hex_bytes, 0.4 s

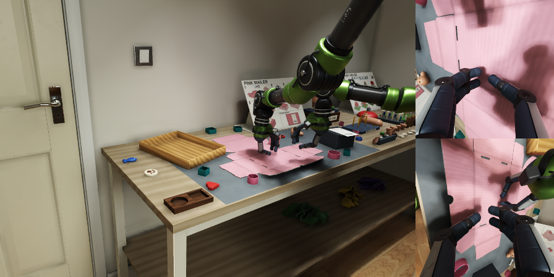R 374 380 1101, -39 84 39, -59 -55 59, 13, tips 0 -16 145, 12 15 147, -12 15 147. L 289 452 1199, 45 84 31, -69 54 -48, 12, tips 0 15 144, 12 -14 146, -12 -14 146. Base. Camera 1277, 1 32 95, 100 -3 0

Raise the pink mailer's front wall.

84E59E7F68168037DDE4E800800800800800800800800800800800800800800800A818007F2803800800800800800800800800800
